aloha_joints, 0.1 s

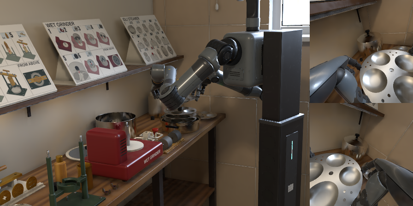R joints 14 18 -57 126 -18 -107 102, 441 -22 979, 19 28 -94, 76 -65 -4, 43, tips 14 3 124, 27 90 125, 6 35 76, -13 40 67. L joints 16 49 -27 122 50 -65 37, 529 135 976, -14 -31 -94, -95 30 4, 43, tips 14 -3 123, 27 -90 125, 6 -35 76, -13 -40 66. Torso joints 730. Base. Camera -1095 1672 1473, 72 -65 -22, -68 -74 -4
[0.275, 0.859, -0.474, 2.127, 0.869, -1.131, 0.639, 0.45, 0.014, -0.003, 0.123, 0.027, -0.090, 0.125, 0.006, -0.035, 0.076, -0.013, -0.040, 0.066, 0.240, 0.317, -0.989, 2.192, -0.307, -1.870, 1.787, 0.44, 0.014, 0.003, 0.124, 0.027, 0.090, 0.125, 0.006, 0.035, 0.076, -0.013, 0.040, 0.067, 0.730, 0.000, 0.000, 0.000]

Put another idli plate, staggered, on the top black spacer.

[0.282, 0.853, -0.488, 2.122, 0.860, -1.137, 0.647, 0.44, 0.017, -0.003, 0.124, 0.028, -0.088, 0.125, 0.006, -0.035, 0.076, -0.013, -0.040, 0.067, 0.238, 0.315, -0.983, 2.187, -0.299, -1.864, 1.787, 0.44, 0.017, 0.003, 0.124, 0.027, 0.088, 0.125, 0.006, 0.035, 0.076, -0.013, 0.040, 0.067, 0.730, 0.000, 0.000, 0.000]
